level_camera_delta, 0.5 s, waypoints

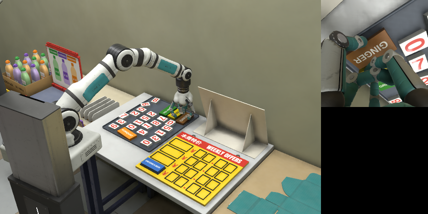R 83 1132 1765, 0 100 0, -80 0 60, 62, tips 0 -34 147, -14 4 118, 25 34 147, -24 33 146, 20 7 92. Base. Camera 1173, -2 52 85, 100 4 0

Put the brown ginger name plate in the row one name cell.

R498511500500500500498t500501500i497502495m499500500r500499500l500499502 B500500500
